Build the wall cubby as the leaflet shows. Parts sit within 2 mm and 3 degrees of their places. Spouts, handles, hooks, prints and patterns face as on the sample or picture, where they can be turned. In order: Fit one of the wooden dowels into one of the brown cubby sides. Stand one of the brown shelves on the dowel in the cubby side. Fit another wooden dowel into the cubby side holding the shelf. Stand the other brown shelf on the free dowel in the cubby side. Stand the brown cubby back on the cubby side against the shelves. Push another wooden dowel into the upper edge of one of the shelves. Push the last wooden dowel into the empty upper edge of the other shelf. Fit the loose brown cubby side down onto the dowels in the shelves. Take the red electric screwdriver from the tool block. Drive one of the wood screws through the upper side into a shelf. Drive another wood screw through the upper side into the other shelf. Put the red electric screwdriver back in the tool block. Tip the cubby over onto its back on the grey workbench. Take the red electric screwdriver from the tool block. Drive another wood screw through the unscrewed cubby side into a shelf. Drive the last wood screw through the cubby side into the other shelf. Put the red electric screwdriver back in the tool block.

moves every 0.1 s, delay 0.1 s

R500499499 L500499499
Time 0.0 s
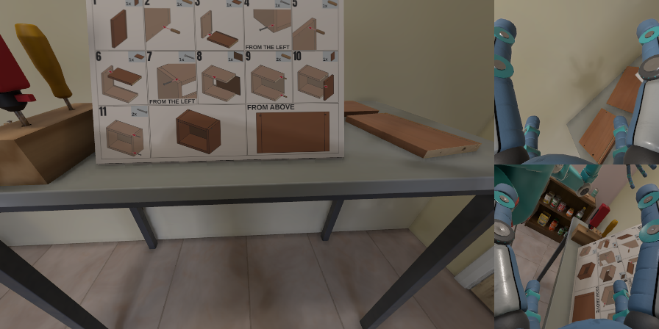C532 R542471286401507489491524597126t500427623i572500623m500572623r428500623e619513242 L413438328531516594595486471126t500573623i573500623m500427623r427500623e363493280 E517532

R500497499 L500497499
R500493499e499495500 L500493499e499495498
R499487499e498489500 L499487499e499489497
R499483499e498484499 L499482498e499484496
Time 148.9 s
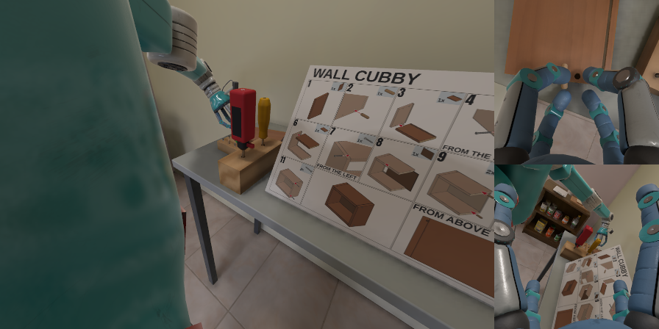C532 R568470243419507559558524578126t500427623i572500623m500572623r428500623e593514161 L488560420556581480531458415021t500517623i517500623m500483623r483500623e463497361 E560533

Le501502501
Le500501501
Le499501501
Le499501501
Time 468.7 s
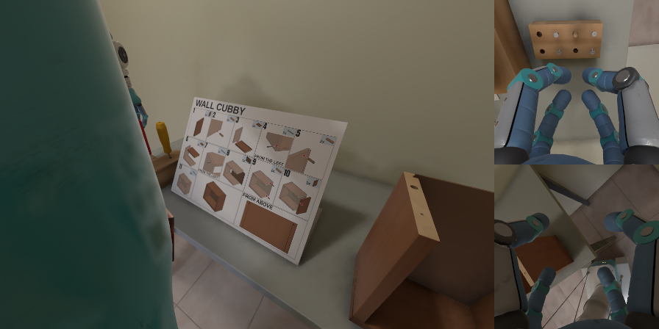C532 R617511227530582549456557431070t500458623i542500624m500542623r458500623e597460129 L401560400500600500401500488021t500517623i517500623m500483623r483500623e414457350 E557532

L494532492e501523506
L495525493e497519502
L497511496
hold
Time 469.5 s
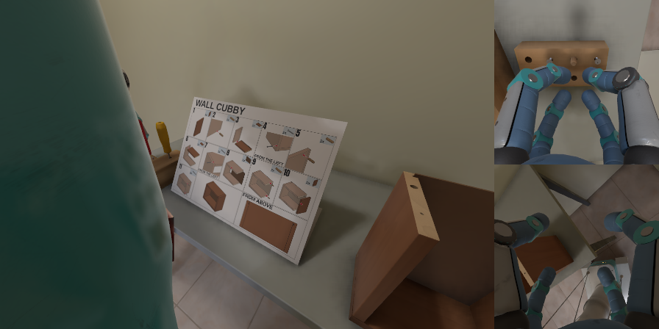C532 R617510227530582549456557431070t500458623i542500624m500542623r458500623e597460129 L399572398500600500401500488021t500517623i517500623m500483623r483500623e414466351 E557532

L500522497
L500520499
L500517499
L500513499
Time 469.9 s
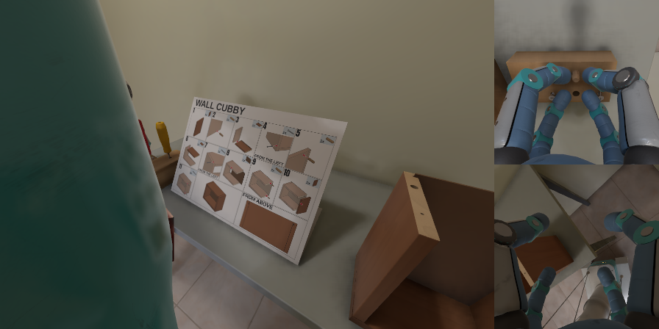C532 R617510227530582549456557431070t500458623i542500624m500542623r458500623e597460129 L400582397500600500401500487021t500517623i517500623m500483623r483500623e414474352 E557532

L499507499
hold
hold
Li501500500
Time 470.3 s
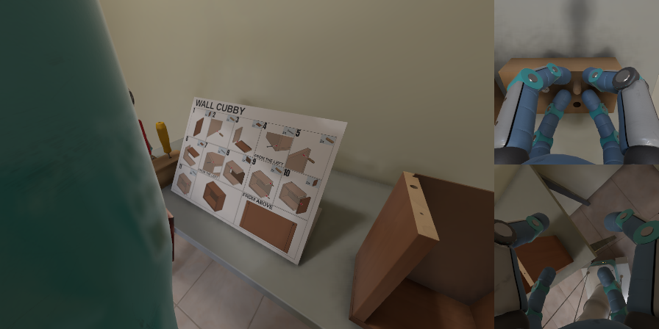C532 R617510227530582549456557431070t500458623i542500624m500542623r458500623e597460129 L400584397500600500401500487021t500517623i516500623m500483623r483500623e414475352 E557532

Lt500496500i497500500m500504500r503500500
Lt500495500i496500500r504500500
Lm500505500
Lt500495500i495500500m500505500r504500500
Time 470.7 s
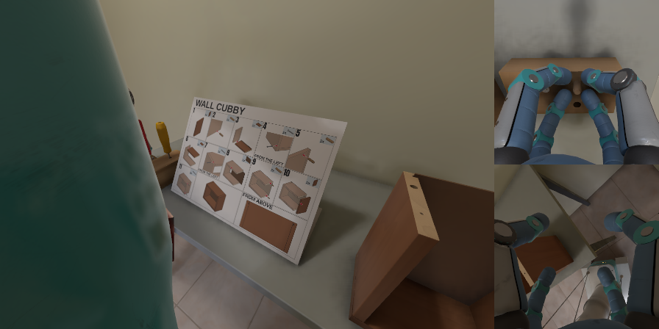C532 R617510227530582549456557431070t500458623i542500624m500542623r458500623e597460129 L400584397500600500401500488014t500513623i514500623m500486623r486500623e414475352 E557532

Lt500495500i496500500m500499500r504500500
L499500500t500495500i495500500m500499500r504500500
Lt500495500i495500500r504500500
Lt500495500i495500500r505500500
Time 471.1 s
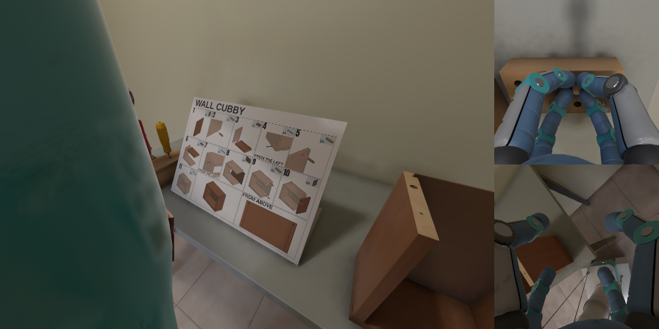C532 R617510227530582549456557431070t500458623i542500624m500542623r458500623e597460129 L400584397500600500401500488009t500508623i509500623m500486623r490500623e414475352 E557532

Lt500500499i495500500r499500500
Lt500495496i492500495m500508496r509500495
Lt500484489i478500484m500523486r523500484
Lt500476482i468500470m500533474r535500470
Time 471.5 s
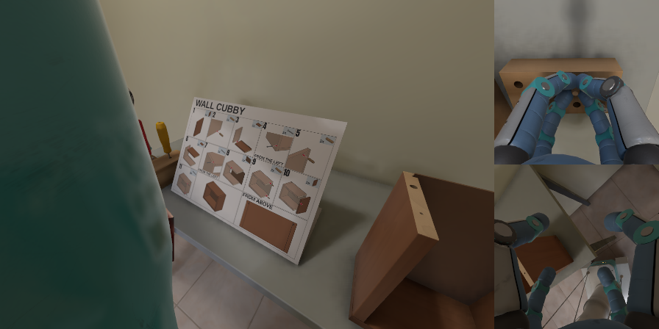C532 R617510227530582549456557431070t500458623i542500624m500542623r458500623e597460129 L400584397500600500401500488003t500505622i506500623m500489622r491500623e414475352 E557532

Lt500475480i467500467m500533472r536500467
Li467500468r534500468
Lr533500469
hold
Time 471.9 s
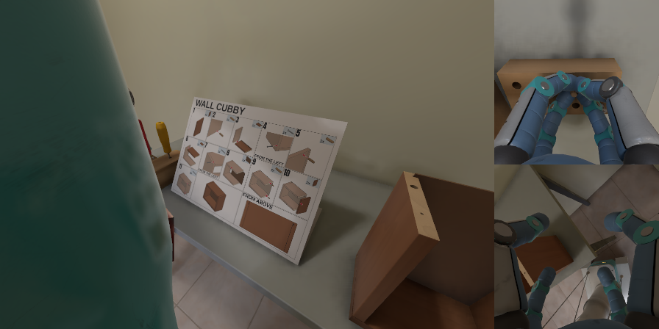C532 R617510227530582549456557431070t500458623i542500624m500542623r458500623e597460129 L400584397500600500401500488002t500504621i506500622m500489621r493500622e414476352 E557532

hold
hold
hold
L500499500
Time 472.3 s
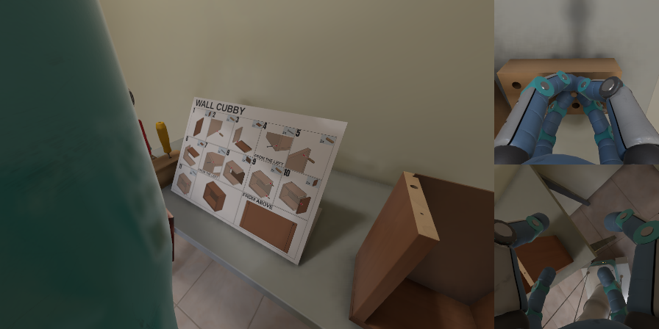C532 R617510227530582549456557431070t500458623i542500624m500542623r458500623e597460129 L400584397500600500401500488002t500504621i506500622m500489621r493500622e414475352 E557532

hold
Lm500533472
L500499500
Lr533500470
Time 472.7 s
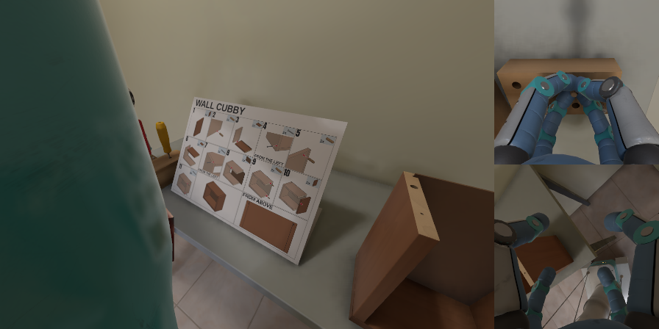C532 R617510227530582549456557431070t500458623i542500624m500542623r458500623e597460129 L400584397500600500401500488002t500504621i506500622m500489621r493500622e414475352 E557532

L500498500e495500498
L500490500
L499482500
L500478500
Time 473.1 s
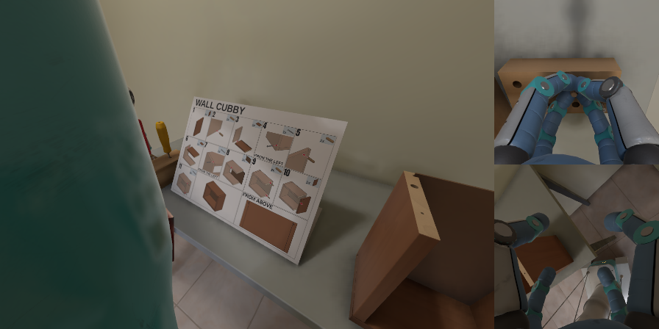C532 R617510227530582549456557431070t500458623i542500624m500542623r458500623e597460129 L400582397500600500401500488002t500504621i506500622m500489621r493500622e413472351 E557532

L500481499
L500488499e494491496
Le495498497
hold
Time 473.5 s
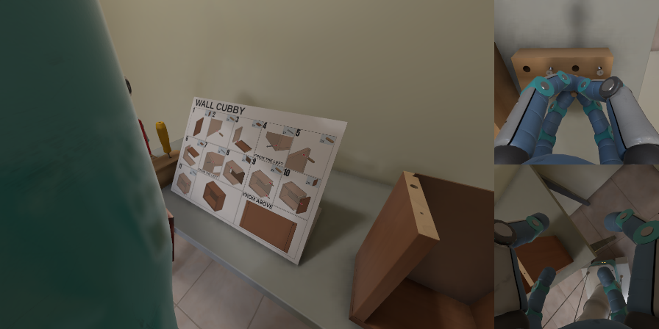C532 R617511227530582549456557431070t500458623i542500624m500542623r458500623e597460129 L400576397500600500401500488002t500504621i506500622m500489621r493500622e411468350 E557532

L500500501500500499500
L500499501
hold
E498500
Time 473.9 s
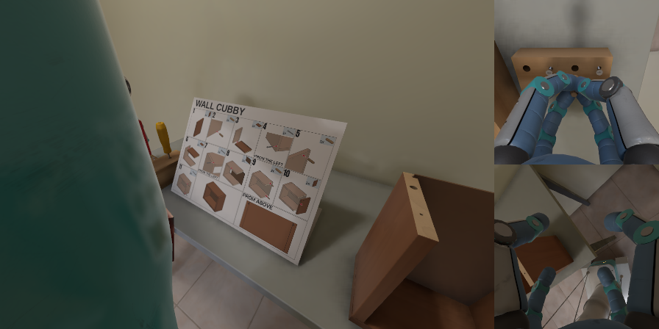C532 R617511227530582549456557431070t500458623i542500624m500542623r458500623e597460129 L400576397500600500401500488002t500504621i506500622m500489621r493500622e411468350 E557532

E482499
E452497
E419495
E396493
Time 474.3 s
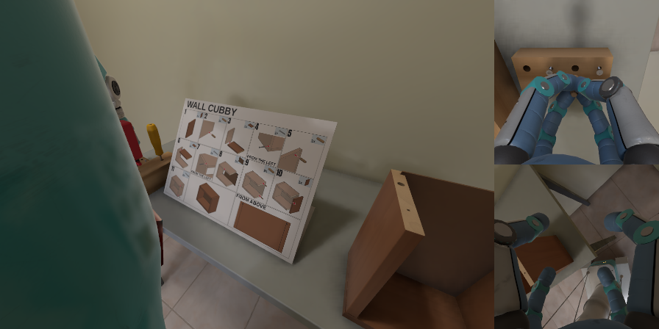C531 R617511240525582552464557426070t500458623i542500624m500542623r458500623e608460141 L382576385500600500403500477002t500504621i506500622m500489621r493500622e398469339 E551532

E390493
Lt500477480r532500470 E404494
Li467500468 E436496
Lt500478480i468500468r531500470
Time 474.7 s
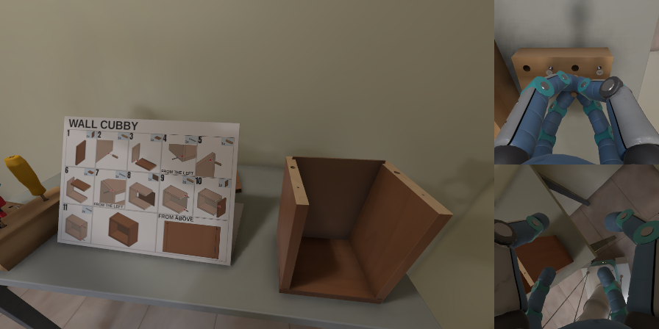C530 R602511289500582557499557418070t500458623i542500624m500542623r458500623e636461196 L327577319500600500422500437002t500504621i506500622m500489621r493500622e361469285 E525530

hold
Li469500468r530500471
Lt500479481
Li470500469m500533471r529500472
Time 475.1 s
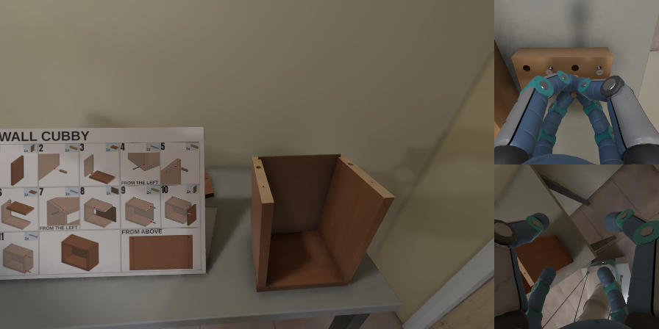C529 R597511296496582557505557418070t500458623i542500624m500542623r458500623e638461206 L321577306500600500427500432002t500504620i506500621m500489621r493500621e358469275 E521530

Lt500480481i471500470
Lt500479482i470500471
Li469500471m500533472
Lr530500473e502499503
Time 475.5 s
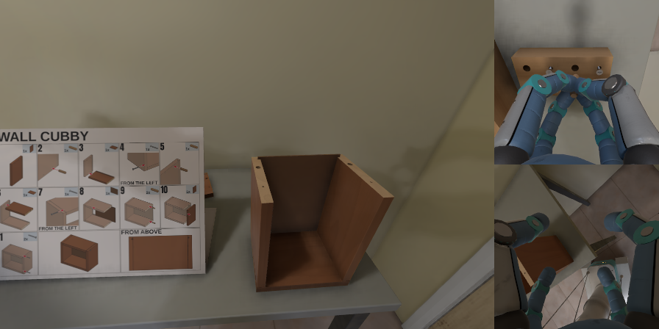C529 R597511297496582557505557418070t500458623i542500624m500542623r458500623e638461206 L321577306500600500427500432001t500504620i506500620m500489621r493500621e358469275 E521530

Li468500471
Lt500478483e503499507
L500498499r530500474
L500487500t500477482
